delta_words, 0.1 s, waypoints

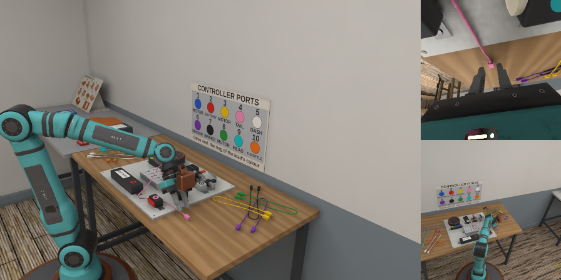R -90 683 1127, 37 84 -40, 73 0 68, 27. Base. Camera 725, 1 33 94, 100 -3 0

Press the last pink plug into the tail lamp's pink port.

R right 10 down 21 near 10 tipaway 0 B500499500
